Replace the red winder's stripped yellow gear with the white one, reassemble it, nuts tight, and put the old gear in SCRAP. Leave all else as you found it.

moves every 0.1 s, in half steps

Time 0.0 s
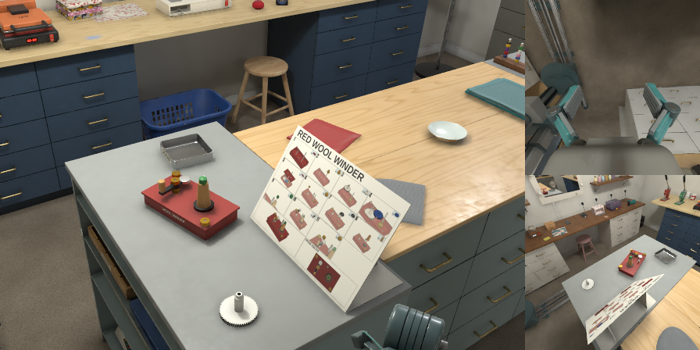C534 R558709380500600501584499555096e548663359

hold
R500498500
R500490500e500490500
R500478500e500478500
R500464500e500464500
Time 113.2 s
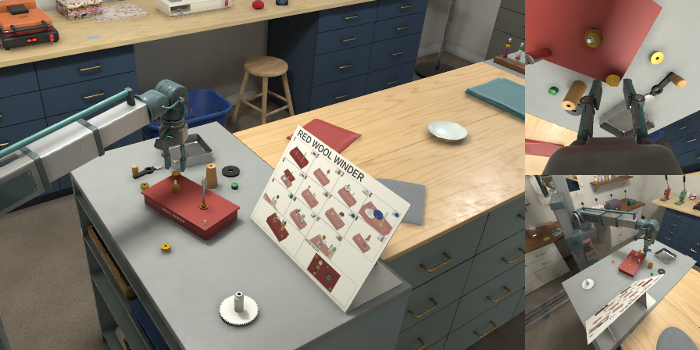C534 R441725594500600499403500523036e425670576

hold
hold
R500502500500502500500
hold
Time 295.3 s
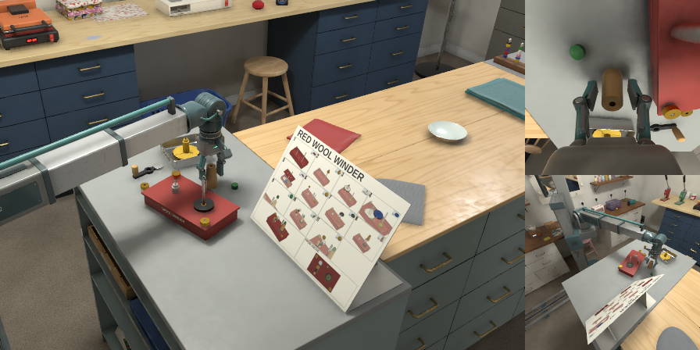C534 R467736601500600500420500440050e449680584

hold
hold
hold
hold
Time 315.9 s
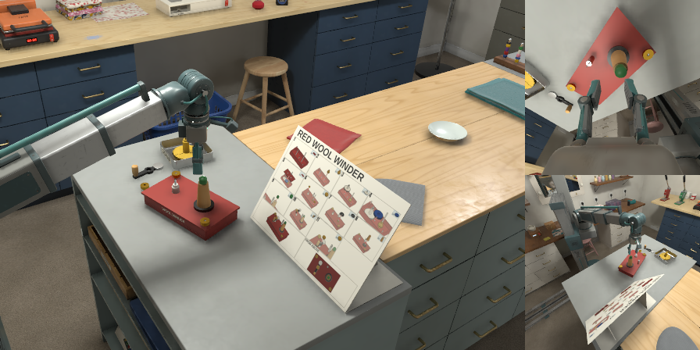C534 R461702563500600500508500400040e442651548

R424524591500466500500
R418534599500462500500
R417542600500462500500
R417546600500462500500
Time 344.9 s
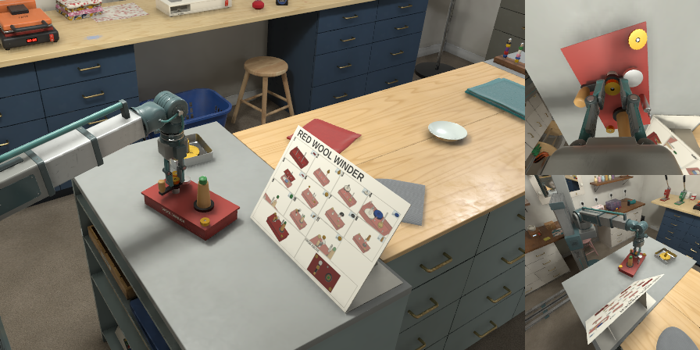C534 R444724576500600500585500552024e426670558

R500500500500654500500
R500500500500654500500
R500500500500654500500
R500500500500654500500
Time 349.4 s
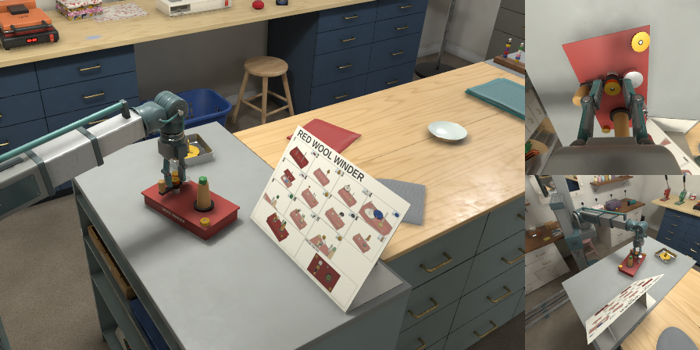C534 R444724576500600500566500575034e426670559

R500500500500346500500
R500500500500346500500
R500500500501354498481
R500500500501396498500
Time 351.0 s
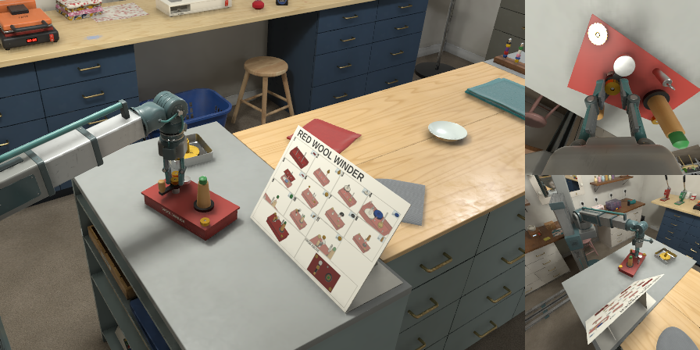C534 R444724576500600500597500477024e426670559

R500500500500654500500
R500500500500654500500
R500500500500652500500
R500500500500652500500
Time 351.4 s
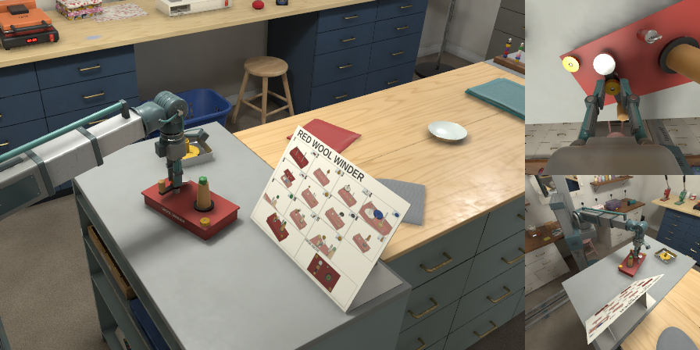C534 R444724576500600500544500410024e426670559

R500500500500654500500
R500500500500654500500
R500500500500654500500
R500500500500654500500
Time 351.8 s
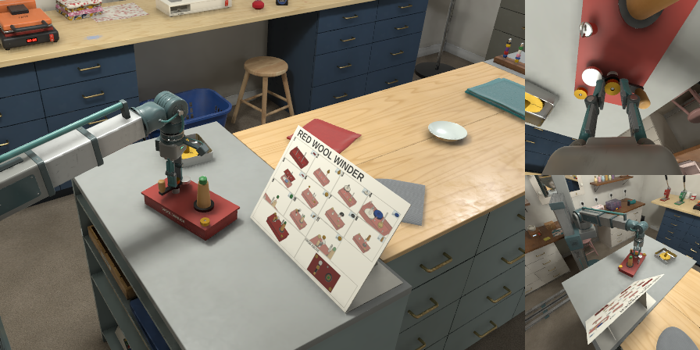C534 R444724576500600500458500409024e426670559

R500500500500654500500
R500500500500654500500
R500500500500654500500
R500500500500654500500
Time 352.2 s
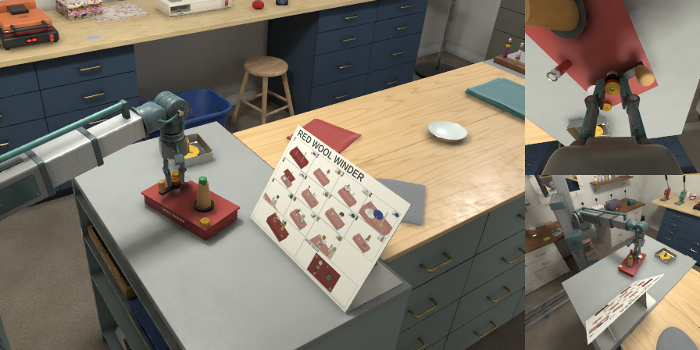C534 R444724576500600500403500476024e426670559

R500500500500646500500
R500500500500604500500
R500500500500556500500
hold
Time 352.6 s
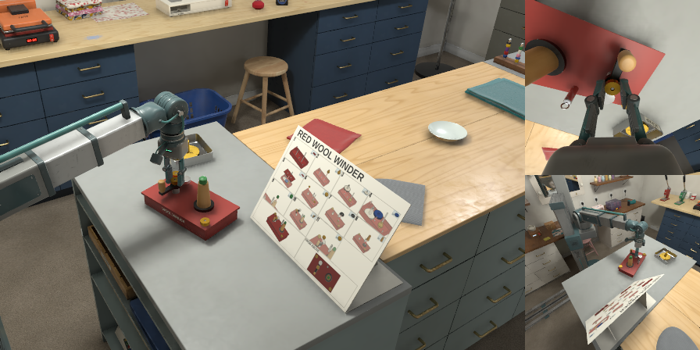C534 R444724576500600500405499531024e426670558

hold
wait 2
R500500500500500500510
R500500500500490500500
R500500500500452500500
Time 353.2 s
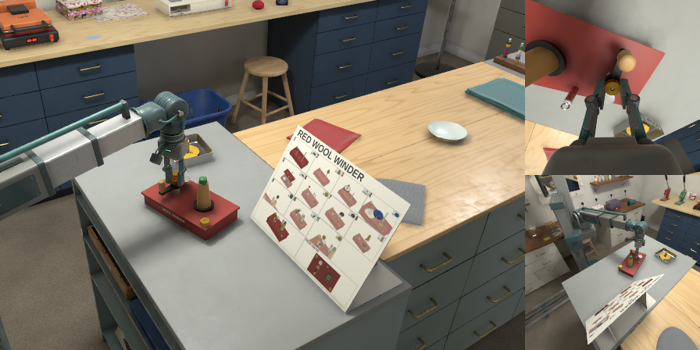C534 R444724576499600500404499529026e426670558

R500500500500408500500
R500500500500374500500
R500500500501358498500
R500500500501354498500
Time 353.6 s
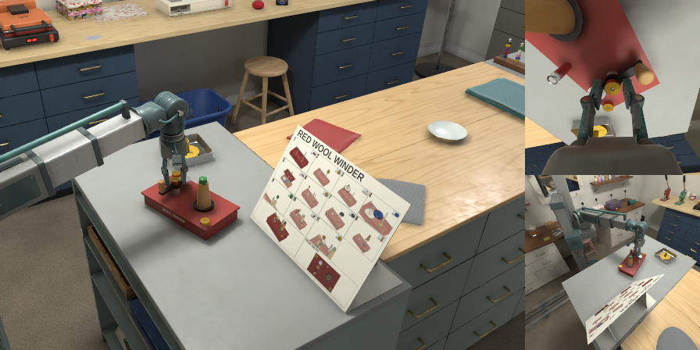C534 R444724576500600500408500461034e426670559

R500500500500352500500
R500500500500352500500
R500500500500352500500
R500500500500352500500
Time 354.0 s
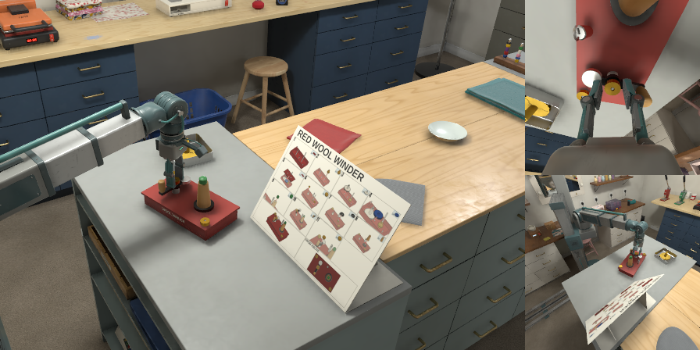C534 R444724576500600500469500405034e426670558

R500500500500352500500
R500500500500352500500
R500500500500352500500
R500500500500352500500
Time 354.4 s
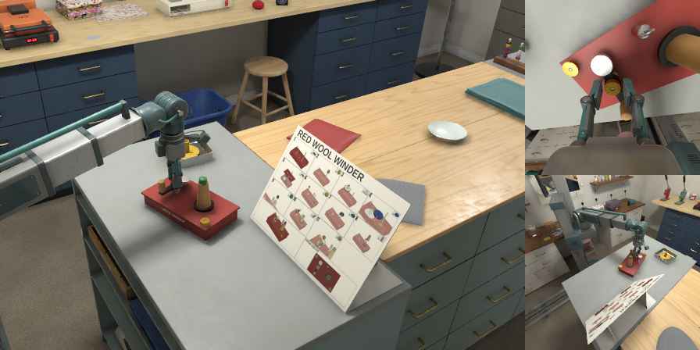C534 R444724576500600500552500415034e426670559

R500500500500352500500
R500500500500352500500
R500500500500354500500
R500500500500354500500
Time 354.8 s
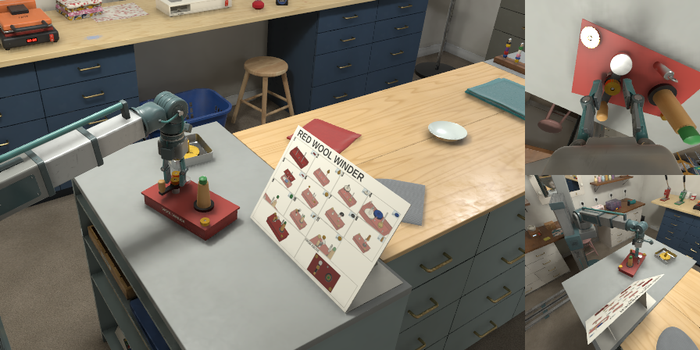C534 R444724576500600500599500483034e426670559

R500500500500352500500
R500500500500352500500
R500500500500352500500
R500500500500352500500
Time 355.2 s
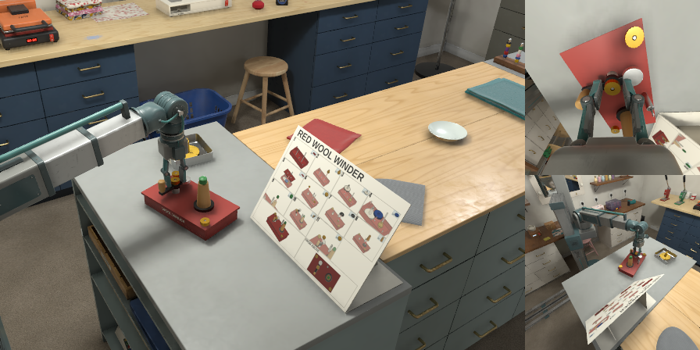C534 R444724576500600500577500564034e426670559

R500500500500352500500
R500500500500352500500
R500500500500352500500
R500500500500352500500
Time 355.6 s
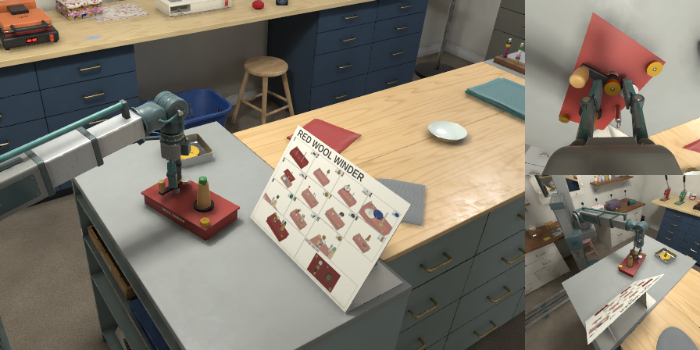C534 R444724576500600500502500600034e426670559

R500500500502360501481
R500500500502402501500
R500500500500456500500
R500500500500530500500
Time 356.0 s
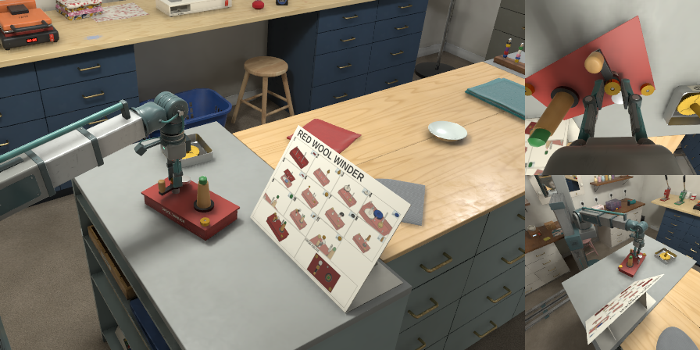C534 R444724576500600500453500588025e426670559

R500500500500588500500
R500500500500626500500
R500500500500642500500
R500500500500646500500
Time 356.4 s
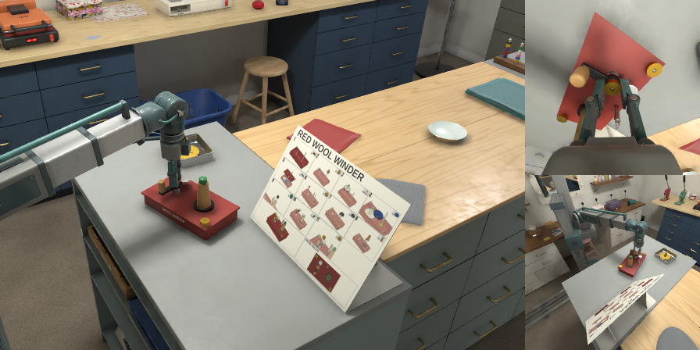C534 R444725576500600500521500598024e426670558

R500500500500648500500
R500500500500648500500
R500500500500648500500
R500500500500648500500
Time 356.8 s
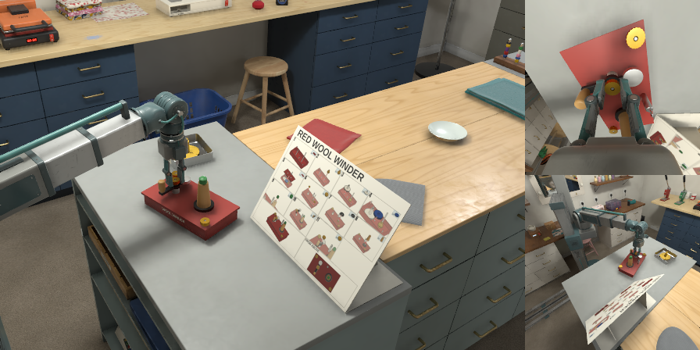C534 R444725576500600500587500548024e426670558

R500500500500648500500
R500500500500648500500
R500500500500648500500
R500500500499648502500
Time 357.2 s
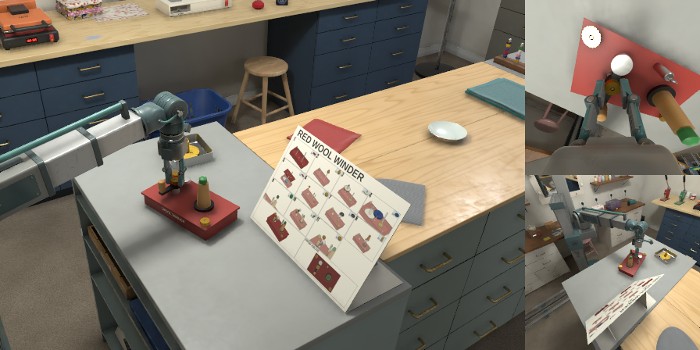C534 R444725576500600500594500466024e426670558

R500500500500648500500
R500500500500648500500
R500500500500648500500
R500500500500648500500
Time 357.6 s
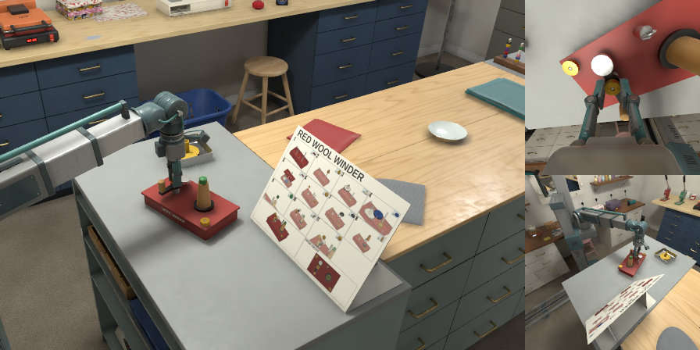C534 R444725576500600500535500406024e426670559

R500500500500648500500
R500500500500648500500
R500500500500648500500
R500500500500648500500
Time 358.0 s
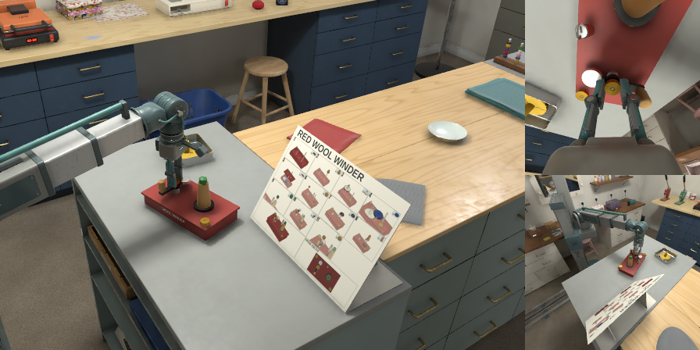C534 R444725576500600500453500412025e426670559

R500500500500648500500
R500498500500650500500
R500498500500650500500
R500498500500650500500
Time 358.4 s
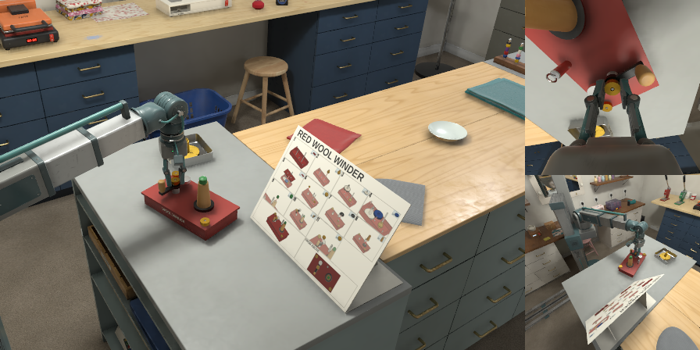C534 R444725576500600500403500477025e426670559

R500498500500642500500
R500498500500604500500
hold
R498500499500522500500
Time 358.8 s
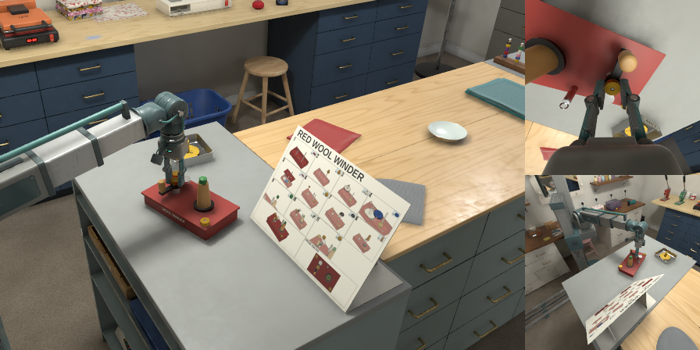C534 R444725576500600500405500530024e426670559

hold
hold
hold
R498498499500502500511
hold
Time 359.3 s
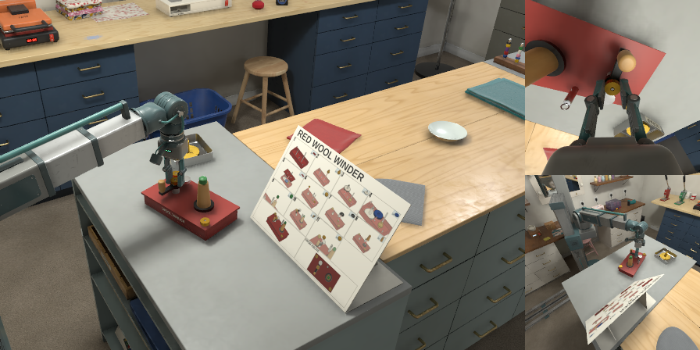C534 R444725576500600500405500532025e426670559

hold
hold
hold
hold
R500486497500496500535
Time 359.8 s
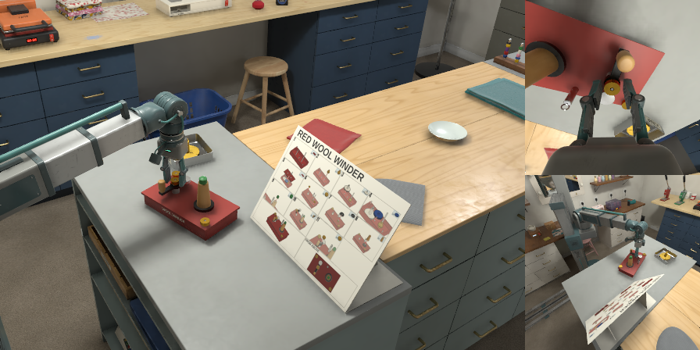C534 R443725576500600500405500532035e426670558

R496468495500488500500
R486438485500464500500
R473416473500436500500
R461406462500408500500
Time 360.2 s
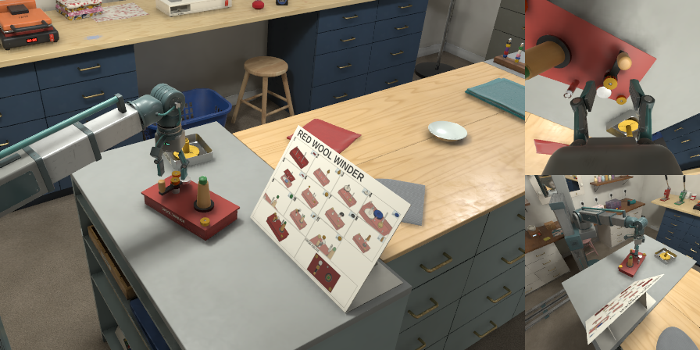C534 R442716574500600500401500516062e424663557

R453408453500388500500
R448416449500376500500
R448426449500376500500
R453442456500390500500
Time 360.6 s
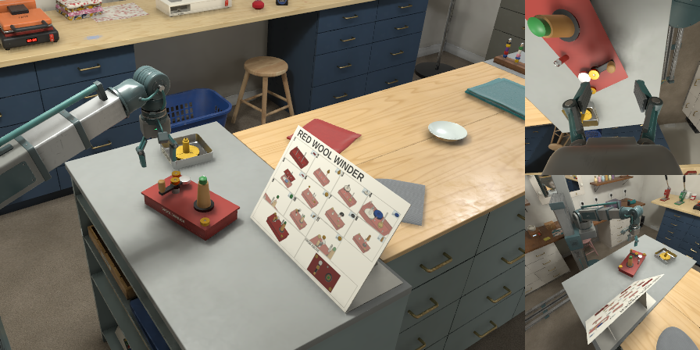C534 R433701566500600500413500451070e416651549

R462460465500408500500
R472478474499434502500
R483492483499456502500
hold
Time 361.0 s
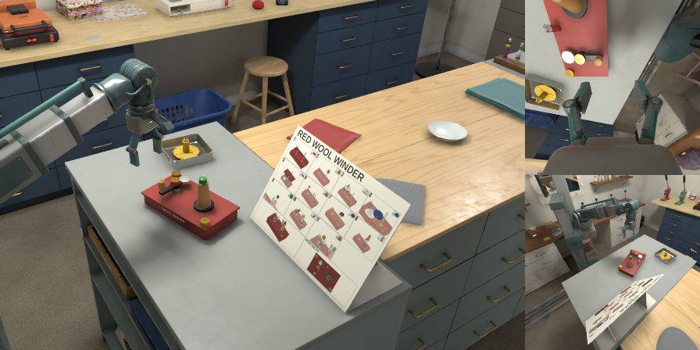C534 R428696561500600500443500418070e411647544

R496502495500490500500
hold
hold
hold
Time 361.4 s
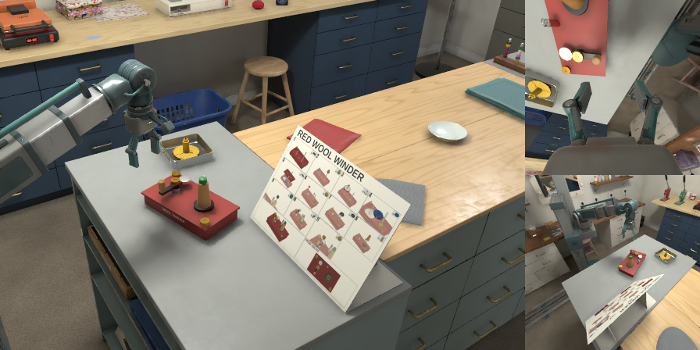C534 R427696560500600500447500415070e410647543

hold
hold
hold
hold
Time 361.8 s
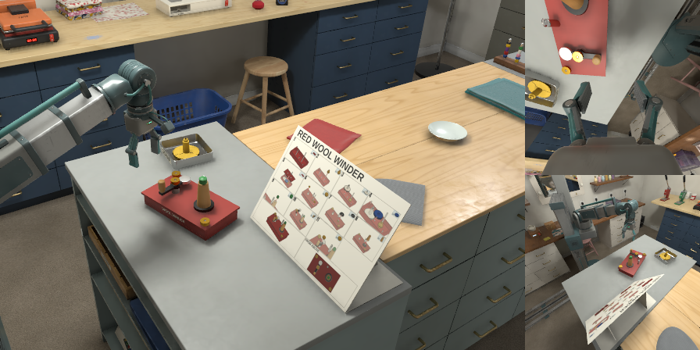C534 R427696560500600500447500415070e410647543

hold
hold
hold
hold
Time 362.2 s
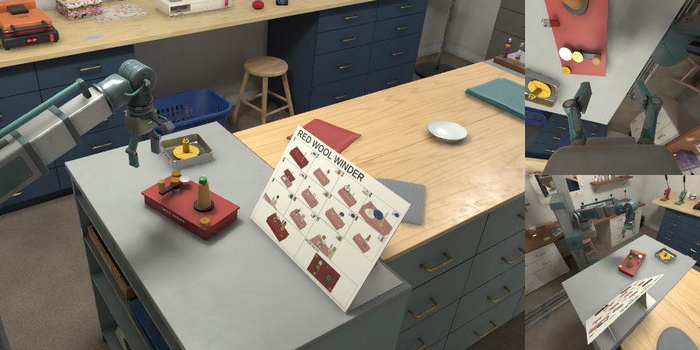C534 R427696560500600500447500415070e410647543

done
